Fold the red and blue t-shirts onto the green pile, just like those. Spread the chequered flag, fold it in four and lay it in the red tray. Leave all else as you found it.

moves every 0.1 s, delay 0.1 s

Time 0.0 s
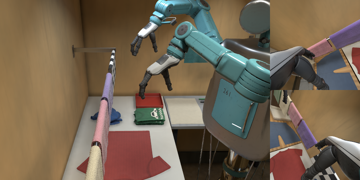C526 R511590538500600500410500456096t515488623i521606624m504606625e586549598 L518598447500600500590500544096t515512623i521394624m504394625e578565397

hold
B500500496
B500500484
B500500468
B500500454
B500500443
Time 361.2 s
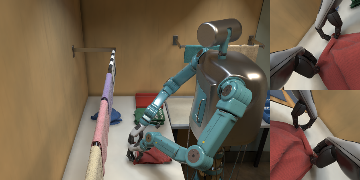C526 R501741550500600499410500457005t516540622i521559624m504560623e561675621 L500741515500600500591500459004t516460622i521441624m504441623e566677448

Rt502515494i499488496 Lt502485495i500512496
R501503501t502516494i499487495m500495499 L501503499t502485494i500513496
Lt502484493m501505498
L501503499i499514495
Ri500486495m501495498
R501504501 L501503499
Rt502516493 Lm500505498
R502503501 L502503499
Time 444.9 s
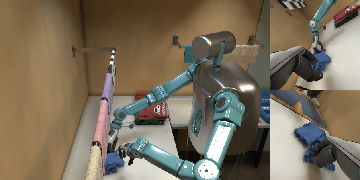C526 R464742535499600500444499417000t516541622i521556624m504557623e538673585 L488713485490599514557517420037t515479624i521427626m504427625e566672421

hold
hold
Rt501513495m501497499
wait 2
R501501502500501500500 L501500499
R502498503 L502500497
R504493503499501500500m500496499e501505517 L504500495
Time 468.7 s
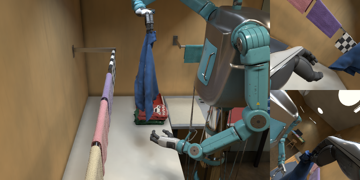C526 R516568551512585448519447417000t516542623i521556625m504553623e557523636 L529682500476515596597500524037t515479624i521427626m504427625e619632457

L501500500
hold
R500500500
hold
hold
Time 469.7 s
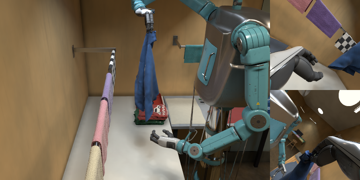C526 R516568551513585449520447417000t516542623i521556625m504553623e557523636 L529682500476515596597500524037t515479624i521427626m504427625e619632457

hold
hold
hold
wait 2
R500498500 L498498500501501500500
R500496500e500504504 L495496500501502500500
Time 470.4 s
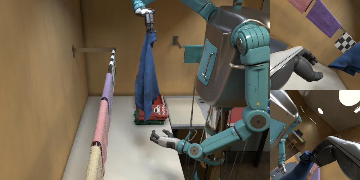C526 R516568551512585449520447417000t516542623i521556625m504553623e557523636 L529682500476515596597500524037t515479624i521427626m504427625e619632457

R500492500e500504504 L491493500502504500500
R500491500e501502503 L489491501502505500500t500501500i500499500m500499500
R500488499e501501502 L486488503503507500500
R500487499 L484486505503508500500t500502500i500498500m500498500
R500487500 L483486506504509500500
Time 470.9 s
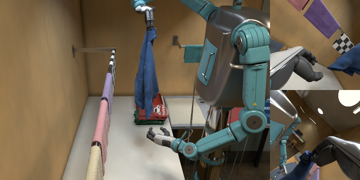C526 R516564551512585449520447417000t516542623i521556625m504553623e557524637 L525678501483512598599500517038t515480624i521427626m504427626e613632454

R500487500 L484486507504509501500t500502500
R500488500 L485486509504509501500m500499500
R500490500 L487487510503509500500i500499500
R500492500 L488488512503508500500
R500493500 L489489514502507500500t500501500m500499500
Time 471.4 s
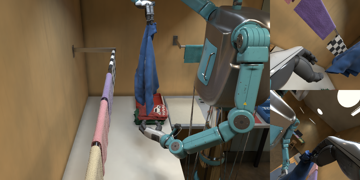C526 R516558551513585449520447417000t516542623i521556625m504553623e558522636 L518670505499505600600500501042t515482624i521425626m504425626e601631452

R500494500 L490489517502506500500
R500495500 L491490519502506500500
R500496500 L492492518502505500500
R500497500 L494494515501504500500
R500498500 L497496510501503500500
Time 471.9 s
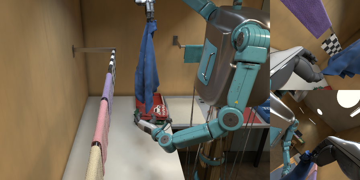C526 R516555551512585449520447417000t516542623i521556625m504553623e559521636 L513665514511501599599500489043t515482624i521424626m504424626e592630454

L498497507501502500500
L499499504
hold
hold
hold
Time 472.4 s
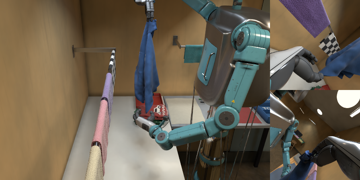C526 R516554551512585449520447417000t516542623i521556625m504553623e559521636 L512664517514500599599500486043t515482624i521424626m504424626e590630456

L501500505
L502500510t500499500m500501500
L504500515
L504499517i500501500e502501502
L504499518m500501500e502501503
L504499518499501500500i500502500e502502505
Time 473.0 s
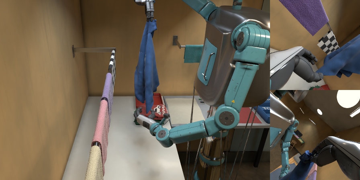C526 R516554551513585449520447417000t516542623i521556625m504553623e559521636 L513664523514500599599500486042t515482624i521424626m504425626e591631458

L504499516t500499500i500501500
L502499512
L501499507
hold
hold
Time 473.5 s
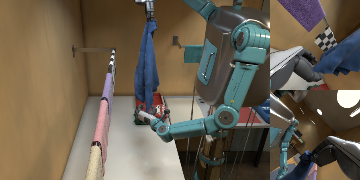C526 R516554551513585449520447417000t516542623i521556625m504553623e559521636 L515663530515500599599500485040t515481624i521426626m504425626e592632460

hold
hold
hold
Lt500495500i500505500m500505500
hold
Lt500499500i500502500m500501500
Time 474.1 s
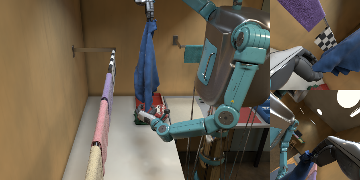C526 R516554551512585449520447417000t516542623i521556625m504553623e559521636 L515663530515500599599500485035t515479624i521428626m504428626e592632460

Lt500495499i500505499m500502499
Lt500499500i500503500m500502500
Lt500496500i500505500m500505500
Lt500497500m500505500
Lt500496500m500504500
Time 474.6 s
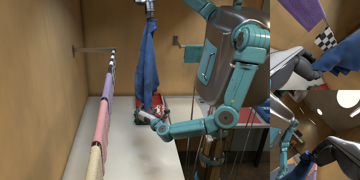C526 R516554551513585449520447417000t516542623i521556625m504553623e559521636 L515663530515500599599500485026t515474624i521434626m504432625e592632460

Li500504499m500501499
Lt501489498i500509498m500503499
Lt501482495i500513496m500506498
Lt501482494i499512496m500507498
Lt501488495i499509497m500506498
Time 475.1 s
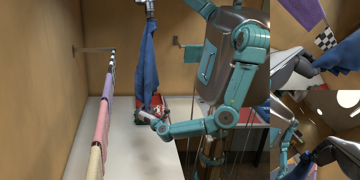C526 R516554551512585449520447417000t516542623i521556625m504553623e559521636 L515663530515500599599500485003t516461622i521445623m504439624e592632460

Lt501490496m500504499
hold
Lt501489496i500509497m500502500
Lt501488496m500503500
Li500510497
Lt501487495m500503499
Li499511496m500503499
Lt501486495i499511496m500503499
hold
Lm500503499
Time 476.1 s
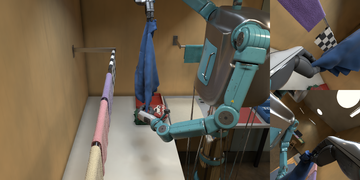C526 R516554551513585449520447417000t516542623i521556625m504553623e559521636 L515663530515500599599500485000t516461622i521446624m504445623e592632460

Lt502485494i499512495
Lm500504499
Lt502484494
R500500502 L500499499499500501500
R500502503 L500497497498501502500t502484494i500513495
R501504506500501500500 L500495494497502503500
R501505508 L500492492495502505500
R501507510501501500500e503508511 L500490490494503507500
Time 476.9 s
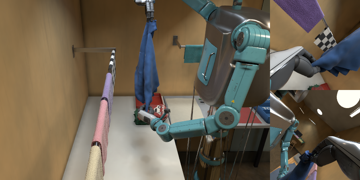C526 R516555552512585449519447417000t516542623i521556625m504553623e559522637 L515662529516503599599502484000t516461623i520446625m504447623e592631458

R501509512502502500500e503510512 L501488488493503508500
R501511513e506507512 L500486487492504509500
R501511514501502501500e506505510 L500485487491504509500
R501511513501502501500e505508511 L500484487491504509500
R501512513e504511512 L501485488492504509500
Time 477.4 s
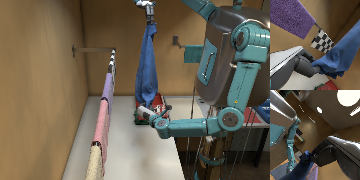C526 R517560559510586450517449416000t516542623i521556625m504553623e562526644 L515655522520521596596515477000t516461623i520446625m504447623e591627446

R500513512502501500500e503511511 L500485488492504509500
R501514512502502500500e504508509 L500485489491504509500
R501514511 L500484490491504509500
R501513510501502501500 L500484490491505509500
R501514509502502501500 L500484491491505509500t502483494m501503499
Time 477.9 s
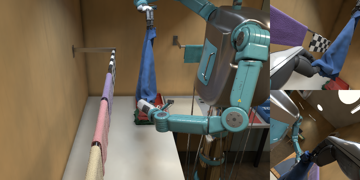C526 R517567565508587452515451414000t516542623i521556625m504553623e564530648 L515649516521538590591525468000t516461623i520446625m504447623e590623438

R501515509e503511509 L500484492492504509500
R501516509502501500500e502512508 L500483493492504509500i499514495m500504499
R501515508502502500500 L500483493491504509500t501483493
R501516507 L501484493491504509500i500515494
R500516507501502500500 L501483493491504509500t502481493i500515494m501504499
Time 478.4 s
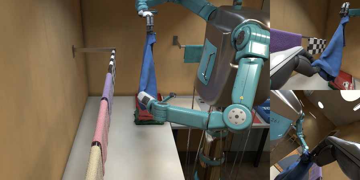C526 R518576570506589454512454412000t516542623i521556625m504553623e566535653 L515640511520557580583534455000t516461624i520446625m504448624e587615428

R501518508502502500500 L501483493491504509500
R501518508 L500482494492504509500m500504498e494483485
R501519507502502500500e502513507 L501482494492505509500t502481492i499516494m500505498e494483486
R500519507 L501482494491505509500
R501519506502502500500 L500482494491504509500t502480492
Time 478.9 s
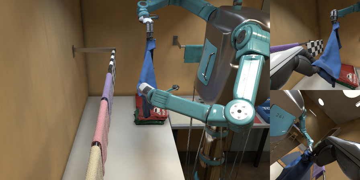C526 R518584573505590456509456411000t516542623i521556625m504553623e567539655 L515633508515570570574539445000t515461624i519446626m504448624e585608423

R501519506 L501483495492504509500
R501513504501501501500 L501489497495502506500i502516493m500505498
R500505502 L500495499498501502500
L500499500
L500500500500500500500t502479492
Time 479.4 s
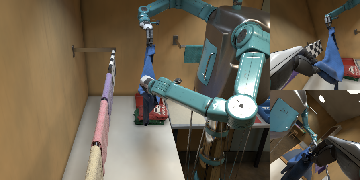C526 R518592576503591458508458410000t516542623i521556625m504553623e568543657 L515626505509579560566540437000t515461624i523449625m504449624e583602419

hold
hold
R500509502501500500500 L500493498496502504500i495513494
R500518504502501499500 L500486497492503507500
R500522504 L500482496491504509500
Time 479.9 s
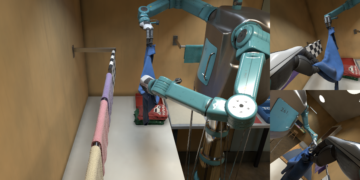C526 R518594576503591459508459409000t516542623i521556625m504553623e567544657 L515624505507582557563540434000t514460624i522449625m504449624e582600418

R501522504502502500500 L501482497491504509500i499515494
R501522503e500513503 L501482498491504509500
R501523503502502501500e500514503 L502483499491504509500m501506497
R501523502 L501483499491504509500
R501523501502502500500 L501483500491504509500t503479491m501507497
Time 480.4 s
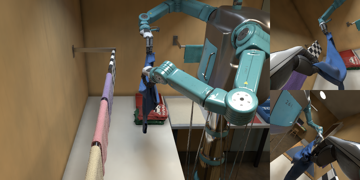C526 R518605578503592461505461408000t516542623i521556625m504553623e567548658 L515617503498590544553538424000t514460624i525452625m504449625e580595416

R501523499502502500500 L501483501492504509500m500507497
R501524498502502500500 L501484502492504509500
R501525497502502500500 L501485502492504508500
R501526496502502500500 L501484503492504508500
R501527495502502500500 L501484504492504508500
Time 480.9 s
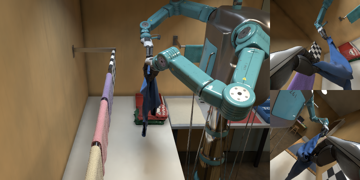C526 R519619577501594465501465406000t516542623i521556625m504553623e565554656 L515608503484594529540533415000t514460624i526452625m504449625e575590416

R501527494502502501500 L501485504492504509500
R501527492503502501500 L502485504492504509500
R501527491503502500500 L502485505492504508500
R501528490502503500500 L501485506491503508500
R501529489502503500500 L501485506491503509500
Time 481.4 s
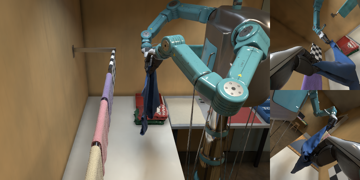C526 R519632574500595469499469405000t516542623i521556625m504553623e561558654 L516600505472594518530526408000t514459624i526452625m504449625e570588417

R501529489502502500500 L501485507492504509500
R501530488502502500500 L501485507492504508500
R501530486502502500500 L501486508492504508500
R501529487502502501500 L501487508492504508500
R501524489502502501500 L501489507493503507500
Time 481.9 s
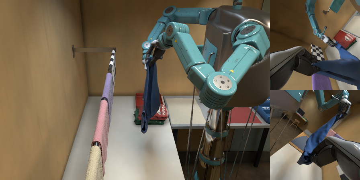C526 R520647568499596472494472404000t516542623i521556625m504553623e556567648 L516592508458591506521516404000t514459624i526452625m504449625e562584422

R501520491 L501491506495502505500
R501515492501501500500 L501493505496502504500
R501510495 L501495503
R500505497 L501498501499501501500
hold
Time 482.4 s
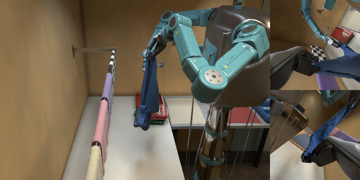C526 R520657563498597474492474404000t516542623i521556625m504553623e553573644 L516588510451587500516509402000t514459624i526452625m504449625e557581426

hold
hold
hold
hold
hold
